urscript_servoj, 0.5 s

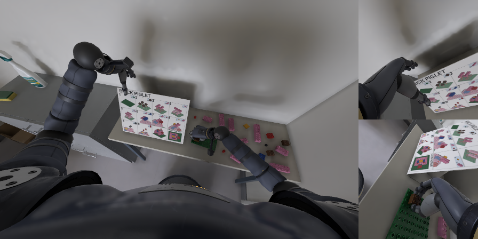R joints 11 29 -43 98 43 -51 -39, 423 -80 791, 15 -5 -99, 31 95 0, 25, tips 15 24 124, 25 64 125, 6 65 125, -10 43 57, -22 42 51. L joints 35 42 -17 117 40 -98 31, 535 282 1111, 0 0 -100, -100 0 0, 96, tips 15 12 123, 21 -106 124, 4 -106 125, -13 -107 122, -28 -104 102. Torso joints 811. Base. Camera 117 6 1508, 52 5 -85, 9 -100 0
servoj([0.1877, 0.5014, -0.7555, 1.7092, 0.7496, -0.8824, -0.6814]) # right
rq_move(188) # right
set_thumb([0.015, 0.024, 0.124]) # right
set_index([0.025, 0.064, 0.125]) # right
set_middle([0.006, 0.065, 0.125]) # right
set_ring([-0.010, 0.043, 0.057]) # right
set_little([-0.022, 0.042, 0.051]) # right
servoj([0.6160, 0.7399, -0.3031, 2.0445, 0.6948, -1.7038, 0.5332]) # left
rq_move(0) # left
set_thumb([0.015, 0.012, 0.123]) # left
set_index([0.021, -0.106, 0.124]) # left
set_middle([0.004, -0.106, 0.125]) # left
set_ring([-0.013, -0.107, 0.122]) # left
set_little([-0.028, -0.104, 0.102]) # left
set_torso([0.811])
set_base([0.000, 0.000, 0.0000])

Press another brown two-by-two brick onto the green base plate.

servoj([0.1882, 0.4968, -0.7616, 1.6804, 0.7585, -0.8627, -0.6997]) # right
rq_move(227) # right
set_thumb([0.019, 0.058, 0.111]) # right
set_index([0.021, 0.046, 0.119]) # right
set_middle([0.006, 0.049, 0.118]) # right
set_ring([-0.010, 0.043, 0.055]) # right
set_little([-0.021, 0.041, 0.051]) # right
servoj([0.6202, 0.7374, -0.3061, 2.0373, 0.6938, -1.7029, 0.5307]) # left
set_base([0.000, 0.000, -0.0002])
